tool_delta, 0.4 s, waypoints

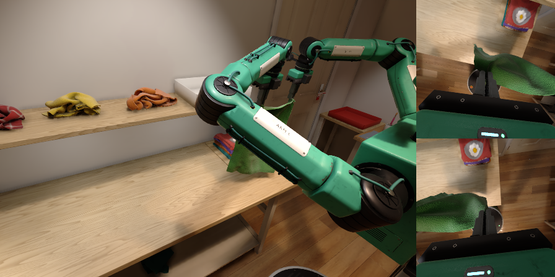R 398 287 914, -7 99 12, 83 -1 56, 3. L 231 287 799, -7 99 11, 83 0 56, 4. Base. Camera 757, 3 51 86, 100 -7 0

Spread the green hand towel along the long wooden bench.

R500502500500500500497 L500502500500500500496 B496528501
